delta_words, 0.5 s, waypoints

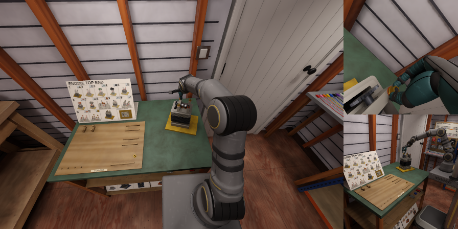R 56 519 587, 0 100 2, -3 -2 100, 2, tips 11 29 104, 15 49 106, 5 38 58. Base. Camera 746, 0 76 65, 100 0 0

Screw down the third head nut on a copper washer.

R right 0 tipaway 0 open 7t504496500i497504500m500500499 B500500500
